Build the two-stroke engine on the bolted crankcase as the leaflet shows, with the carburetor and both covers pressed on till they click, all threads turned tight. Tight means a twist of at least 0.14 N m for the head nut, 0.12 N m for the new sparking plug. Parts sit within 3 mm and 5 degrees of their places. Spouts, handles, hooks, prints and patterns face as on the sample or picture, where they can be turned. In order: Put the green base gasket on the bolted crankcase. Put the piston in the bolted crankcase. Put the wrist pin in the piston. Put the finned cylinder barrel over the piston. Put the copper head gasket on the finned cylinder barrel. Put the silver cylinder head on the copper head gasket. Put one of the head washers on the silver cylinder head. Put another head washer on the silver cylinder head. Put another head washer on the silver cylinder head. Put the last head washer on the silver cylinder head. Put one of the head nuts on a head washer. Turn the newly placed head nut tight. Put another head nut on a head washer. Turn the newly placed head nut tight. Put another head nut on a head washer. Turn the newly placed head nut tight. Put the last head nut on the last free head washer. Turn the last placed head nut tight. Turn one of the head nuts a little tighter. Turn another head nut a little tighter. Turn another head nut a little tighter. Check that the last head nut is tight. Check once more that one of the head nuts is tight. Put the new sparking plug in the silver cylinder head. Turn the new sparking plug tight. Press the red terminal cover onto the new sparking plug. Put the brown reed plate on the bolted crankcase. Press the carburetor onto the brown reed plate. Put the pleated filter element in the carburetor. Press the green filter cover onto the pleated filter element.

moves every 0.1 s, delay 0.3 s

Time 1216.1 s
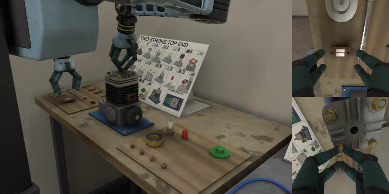C520 R478554486485595527411499455006t517490630i519512631m481503630r481494630e538500415 L415587517500600500576500565064t518540631i519460631m481460631r481540631e354490495

hold
Rt501519486i500460461m500457455r500544456
R503499495500500500500
hold
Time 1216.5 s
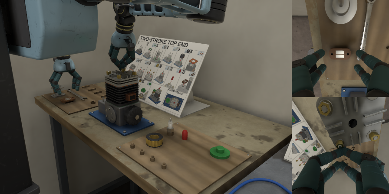C520 R477554488486595528409499459000t518502624i519506629m481503630r481494630e538499415 L414587518501600499576500565064t518540631i519460631m481460631r481540631e354490495

hold
hold
Rt501518487i500461463m500458458r500542459
Rt501507496i500473481m500472478r500529478
